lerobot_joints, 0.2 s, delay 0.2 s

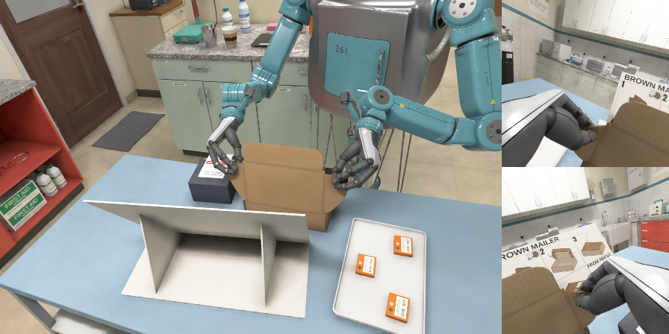R joints 34 12 -27 92 26 -49 66, 608 -38 166, 25 80 -55, 95 -30 1, 0, tips 14 39 124, 21 51 125, 3 55 126. L joints 24 31 -45 126 -22 -89 133, 506 189 167, 77 -34 -55, -40 -92 0, 0, tips 14 -36 124, 20 -48 125, 4 -51 126. Torso joints 381. Base. Camera 1012 478 676, -52 -59 -62, -69 72 -11
{"right_j1.pos": 34.1, "right_j2.pos": 11.6, "right_j3.pos": -26.7, "right_j4.pos": 91.7, "right_j5.pos": 25.9, "right_j6.pos": -48.9, "right_j7.pos": 66.4, "right_grip.pos": 0, "right_thumb_x.pos": 13.6, "right_thumb_y.pos": 39.0, "right_thumb_z.pos": 124.0, "right_index_x.pos": 20.6, "right_index_y.pos": 50.7, "right_index_z.pos": 125.5, "right_middle_x.pos": 3.4, "right_middle_y.pos": 55.4, "right_middle_z.pos": 126.0, "left_j1.pos": 23.7, "left_j2.pos": 31.3, "left_j3.pos": -44.7, "left_j4.pos": 125.8, "left_j5.pos": -22.3, "left_j6.pos": -89.2, "left_j7.pos": 132.9, "left_grip.pos": 0, "left_thumb_x.pos": 13.6, "left_thumb_y.pos": -35.5, "left_thumb_z.pos": 124.1, "left_index_x.pos": 20.4, "left_index_y.pos": -47.9, "left_index_z.pos": 124.7, "left_middle_x.pos": 3.9, "left_middle_y.pos": -51.3, "left_middle_z.pos": 126.1, "t1.pos": 381.4, "forward.pos": 0.0, "left.pos": 0.0, "turn_left.pos": 0.0}

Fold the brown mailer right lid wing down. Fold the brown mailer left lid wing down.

{"right_j1.pos": 24.8, "right_j2.pos": 5.1, "right_j3.pos": -28.3, "right_j4.pos": 100.3, "right_j5.pos": -5.3, "right_j6.pos": -50.6, "right_j7.pos": 91.8, "right_grip.pos": 0, "right_thumb_x.pos": 16.4, "right_thumb_y.pos": 51.2, "right_thumb_z.pos": 120.0, "right_index_x.pos": 19.9, "right_index_y.pos": 40.7, "right_index_z.pos": 121.6, "right_middle_x.pos": 4.4, "right_middle_y.pos": 48.0, "right_middle_z.pos": 122.9, "left_j1.pos": 23.9, "left_j2.pos": 17.3, "left_j3.pos": -49.6, "left_j4.pos": 117.5, "left_j5.pos": -41.7, "left_j6.pos": -101.6, "left_j7.pos": 139.8, "left_grip.pos": 0, "left_thumb_x.pos": 17.9, "left_thumb_y.pos": -49.7, "left_thumb_z.pos": 119.2, "left_index_x.pos": 19.9, "left_index_y.pos": -41.3, "left_index_z.pos": 122.0, "left_middle_x.pos": 4.5, "left_middle_y.pos": -43.9, "left_middle_z.pos": 122.4, "t1.pos": 381.7, "forward.pos": 0.0, "left.pos": 0.0, "turn_left.pos": 0.0}
